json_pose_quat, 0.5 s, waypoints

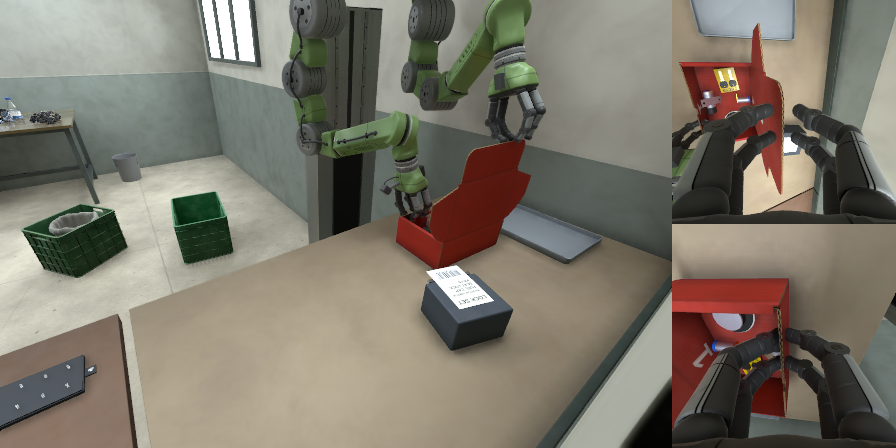R 380 -50 69, 12 24 -96, -99 -2 -13, 0, tips 19 -6 146, 18 7 146, -18 6 145, -18 -7 146. L 533 66 316, 37 1 -93, 93 1 37, 20, tips 19 17 146, 18 -19 146, -18 -17 147, -18 17 147. Base. Camera 940 -636 488, -75 44 -50, 50 87 1
{"right": {"position": [0.380, -0.050, 0.069], "rotation": [0.133, -0.712, 0.689, 0.041], "gripper": 0.000, "thumb": [0.019, -0.006, 0.146], "index": [0.018, 0.007, 0.146], "middle": [-0.018, 0.006, 0.145], "ring": [-0.018, -0.007, 0.146]}, "left": {"position": [0.533, 0.066, 0.316], "rotation": [0.131, 0.690, 0.699, 0.137], "gripper": 0.020, "thumb": [0.019, 0.017, 0.146], "index": [0.018, -0.019, 0.146], "middle": [-0.018, -0.017, 0.147], "ring": [-0.018, 0.017, 0.147]}, "base": [0.000, 0.000, 0.000]}

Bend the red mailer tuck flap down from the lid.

{"right": {"position": [0.380, -0.049, 0.069], "rotation": [0.134, -0.713, 0.687, 0.041], "thumb": [0.019, 0.017, 0.132], "index": [0.018, -0.025, 0.125], "middle": [-0.018, -0.025, 0.125], "ring": [-0.018, 0.025, 0.125]}, "left": {"position": [0.534, 0.065, 0.300], "rotation": [0.132, 0.689, 0.699, 0.138], "gripper": 0.006, "thumb": [0.019, 0.009, 0.146], "index": [0.018, -0.012, 0.146], "middle": [-0.018, -0.007, 0.147], "ring": [-0.018, 0.007, 0.147]}}
